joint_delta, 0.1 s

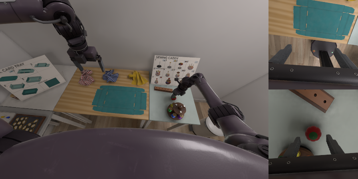R joints 37 33 -32 46 -69 -42 44, 530 -363 76, 0 0 -100, 46 -89 0, 66. L joints 139 45 -131 109 -77 30 145, 462 249 463, 0 0 -100, 0 -100 0, 110. Torso joints 875. Base. Camera 125 3 821, 52 3 -85, 5 -100 0

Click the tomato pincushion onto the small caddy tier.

R500498498496506501496500 L499499500499500500499500 B500500500
